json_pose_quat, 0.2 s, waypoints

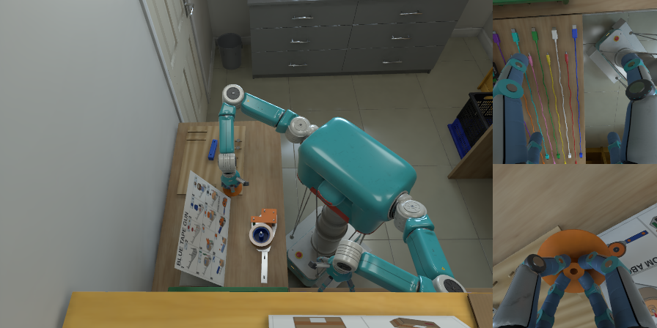R 369 -366 113, -1 -1 -100, 87 -50 -1, 17, tips 0 -16 123, 14 0 123, 0 15 123, -16 0 124. L 390 234 305, 0 0 -100, 0 -100 0, 126, tips 0 73 123, 73 0 123, 0 -73 123, -73 0 123. Camera 773 310 1476, -33 -44 -83, -75 66 -5
{"right": {"position": [0.369, -0.366, 0.113], "rotation": [0.000, 0.865, 0.502, -0.007], "gripper": 0.017, "thumb": [0.000, -0.016, 0.123], "index": [0.014, 0.000, 0.123], "middle": [0.000, 0.015, 0.123], "ring": [-0.016, 0.000, 0.124]}, "left": {"position": [0.390, 0.234, 0.305], "rotation": [0.001, 1.000, 0.000, 0.001], "gripper": 0.126, "thumb": [0.000, 0.073, 0.123], "index": [0.073, 0.000, 0.123], "middle": [0.000, -0.073, 0.123], "ring": [-0.073, 0.000, 0.123]}}

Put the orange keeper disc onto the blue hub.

{"right": {"position": [0.379, -0.312, 0.117], "rotation": [-0.003, 0.847, 0.532, -0.002], "gripper": 0.002, "thumb": [0.000, -0.005, 0.117], "index": [0.000, 0.001, 0.115], "middle": [0.001, -0.001, 0.114], "ring": [0.001, 0.001, 0.115]}, "left": {"rotation": [0.001, 1.000, -0.001, 0.001]}}
